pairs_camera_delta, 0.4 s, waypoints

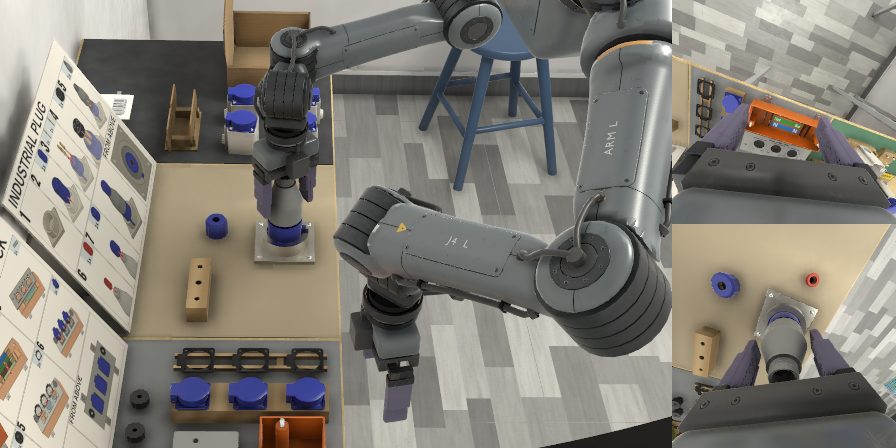R -83 -39 1805, -4 75 66, 83 -34 44, 70. L 61 194 1379, -3 75 66, 21 65 -73, 94. Base. Camera 1271, 3 -75 -66

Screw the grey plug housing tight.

R: position x=+1 y=+0 z=+0 rotation rx=+2.0 ry=-36.1 rz=-32.6 | L: position x=+0 y=+0 z=+0 | base forward=+0 left=+0 turn_left=+0.0
